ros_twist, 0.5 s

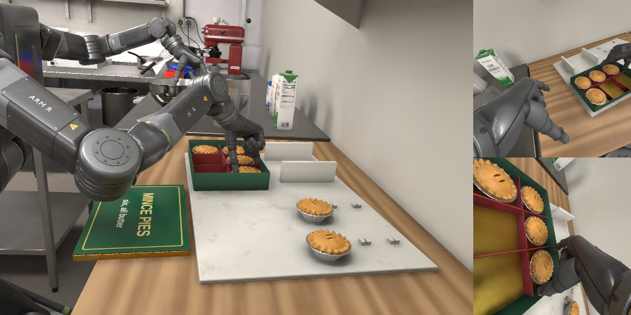R 582 -104 63, 23 -26 -94, 75 66 0, 59, tips 15 -4 125, 15 98 125, 6 43 74, -10 40 66, -21 39 60. L 485 275 200, -7 -42 -91, -99 16 0, 72, tips 16 12 123, 16 -106 124, 6 -44 75, -10 -40 66, -22 -39 60. Base. Camera 333 -933 375, 24 91 -33, 97 -24 7

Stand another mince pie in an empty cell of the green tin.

right_twist: {linear: {x: 0.056, y: -0.111, z: 0.077}, angular: {x: 0.20, y: 0.09, z: -0.32}}
right_gripper: {position: 0.066}
right_thumb: {thumb_x: 0.000, thumb_y: 0.000, thumb_z: 0.000}
right_index: {index_x: 0.000, index_y: 0.000, index_z: 0.000}
right_middle: {middle_x: 0.000, middle_y: 0.000, middle_z: 0.000}
right_ring: {ring_x: 0.000, ring_y: 0.000, ring_z: 0.000}
right_little: {little_x: 0.000, little_y: 0.000, little_z: 0.000}
left_twist: {linear: {x: 0.000, y: 0.000, z: 0.000}, angular: {x: 0.00, y: 0.00, z: 0.00}}
left_gripper: {position: 0.071}
left_thumb: {thumb_x: 0.000, thumb_y: 0.000, thumb_z: 0.000}
left_index: {index_x: 0.000, index_y: 0.000, index_z: 0.000}
left_middle: {middle_x: 0.000, middle_y: 0.000, middle_z: 0.000}
left_ring: {ring_x: 0.000, ring_y: 0.000, ring_z: 0.000}
left_little: {little_x: 0.000, little_y: 0.000, little_z: 0.000}
cmd_vel: {linear: {x: 0.000, y: 0.000}, angular: {z: 0.000}}
